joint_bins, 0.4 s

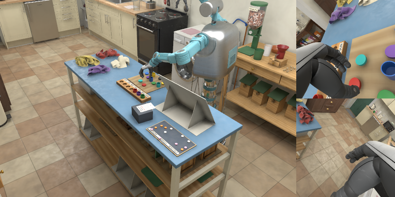R joints 114 38 -55 90 75 -113 44, 489 -231 487, 0 0 -100, 100 0 0, 96, tips 15 -12 123, 21 106 124, 4 106 125. L joints 88 103 -105 124 45 -48 60, 365 489 87, 0 1 -100, -94 -34 0, 43, tips 15 -18 124, 24 -76 125, 7 -76 125. Torso joints 369. Base. Camera -790 1971 1090, 51 -66 -55, -79 -61 0

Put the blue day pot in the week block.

128 128 128 128 128 128 128 255 128 128 128 128 128 128 128 128 128 119 102 121 150 93 112 170 115 128 128 128 128 128 128 128 128 128 128 128 128 128
